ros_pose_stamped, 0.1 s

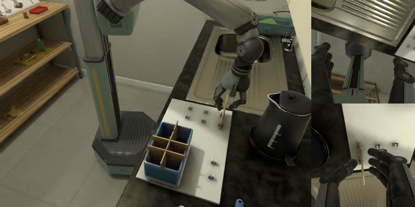R 526 -506 135, -10 2 -99, -96 26 11, 22, tips 0 -21 144, 23 18 146, 0 19 147, -23 19 146. L 482 -61 342, 0 0 -100, 0 -100 0, 126, tips 0 76 145, 23 -74 147, 0 -74 147, -23 -74 147. Base. Camera 311 -1156 693, -6 75 -66, 100 7 -1
right_pose: {position: {x: 0.5258, y: -0.5062, z: 0.1349}, orientation: {x: 0.609, y: -0.792, z: -0.041, w: 0.035}}
right_gripper: {position: 0.0223}
right_thumb: {thumb_x: 0.0000, thumb_y: -0.0211, thumb_z: 0.1445}
right_index: {index_x: 0.0230, index_y: 0.0185, index_z: 0.1463}
right_middle: {middle_x: 0.0000, middle_y: 0.0189, middle_z: 0.1465}
right_ring: {ring_x: -0.0230, ring_y: 0.0185, ring_z: 0.1463}
left_pose: {position: {x: 0.4821, y: -0.0608, z: 0.3420}, orientation: {x: -1.000, y: 0.000, z: 0.001, w: 0.001}}
left_gripper: {position: 0.1261}
left_thumb: {thumb_x: 0.0000, thumb_y: 0.0757, thumb_z: 0.1449}
left_index: {index_x: 0.0230, index_y: -0.0741, index_z: 0.1465}
left_middle: {middle_x: 0.0000, middle_y: -0.0741, middle_z: 0.1465}
left_ring: {ring_x: -0.0230, ring_y: -0.0741, ring_z: 0.1465}
base: {forward: 0.0000, left: 0.0000, turn_left: 0.000}

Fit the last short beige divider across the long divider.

right_pose: {position: {x: 0.5260, y: -0.5071, z: 0.1321}, orientation: {x: 0.608, y: -0.792, z: -0.041, w: 0.034}}
right_gripper: {position: 0.0211}
right_thumb: {thumb_x: 0.0000, thumb_y: -0.0194, thumb_z: 0.1445}
right_index: {index_x: 0.0230, index_y: 0.0170, index_z: 0.1463}
right_middle: {middle_x: 0.0000, middle_y: 0.0175, middle_z: 0.1465}
right_ring: {ring_x: -0.0230, ring_y: 0.0171, ring_z: 0.1463}
left_pose: {position: {x: 0.4820, y: -0.0612, z: 0.3420}, orientation: {x: -1.000, y: 0.000, z: 0.001, w: 0.001}}
base: {forward: 0.0000, left: 0.0002, turn_left: 0.000}
